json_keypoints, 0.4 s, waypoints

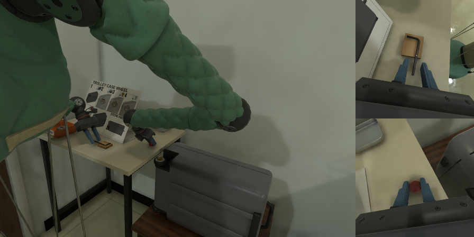R 714 -111 21, 56 -24 -79, -40 -92 0, 26. L 605 161 24, -12 -59 -80, -98 21 -1, 30. Base. Camera -261 -534 559, 90 27 -35, 31 -95 7
{"right": {"points": [647.0, -82.0, 116.5, 723.1, -89.6, 21.2, 704.7, -132.3, 21.3]}, "left": {"points": [620.1, 232.3, 119.6, 581.0, 166.8, 23.7, 629.4, 156.2, 24.0]}, "base": [0.0, 0.0, 0.000]}

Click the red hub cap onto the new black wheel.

{"right": {"points": [617.2, -103.5, 175.0, 687.2, -125.9, 79.6, 678.6, -144.0, 79.6]}, "left": {"points": [583.9, 239.1, 184.5, 544.4, 172.0, 90.0, 592.8, 161.4, 90.2]}}
